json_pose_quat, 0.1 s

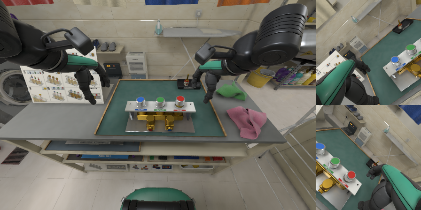R 441 -148 209, 1 0 -100, 99 16 1, 70, tips 15 4 124, 23 89 126, 6 89 125, -10 40 65, -22 39 58. L 412 193 231, -1 -1 -100, -100 7 1, 70, tips 15 -4 125, 24 -89 126, 7 -89 126, -10 -41 66, -22 -39 59. Base. Head 1 39. Camera 150 1 451, 68 1 -73, 1 -100 0
{"right": {"position": [0.441, -0.148, 0.209], "rotation": [0.005, 0.646, 0.763, 0.004], "gripper": 0.070, "thumb": [0.015, 0.004, 0.124], "index": [0.023, 0.089, 0.126], "middle": [0.006, 0.089, 0.125], "ring": [-0.010, 0.040, 0.065], "little": [-0.022, 0.039, 0.058]}, "left": {"position": [0.412, 0.193, 0.231], "rotation": [0.005, 0.680, -0.733, 0.000], "gripper": 0.070, "thumb": [0.015, -0.004, 0.125], "index": [0.024, -0.089, 0.126], "middle": [0.007, -0.089, 0.126], "ring": [-0.010, -0.041, 0.066], "little": [-0.022, -0.039, 0.059]}, "base": [0.000, 0.000, 0.000], "head": [0.010, 0.674]}

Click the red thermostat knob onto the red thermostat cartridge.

{"right": {"position": [0.422, -0.183, 0.227], "rotation": [0.002, 0.674, 0.739, -0.001], "thumb": [0.015, 0.005, 0.124], "index": [0.023, 0.090, 0.126], "ring": [-0.010, 0.040, 0.066], "little": [-0.021, 0.039, 0.060]}, "left": {"little": [-0.021, -0.039, 0.059]}}
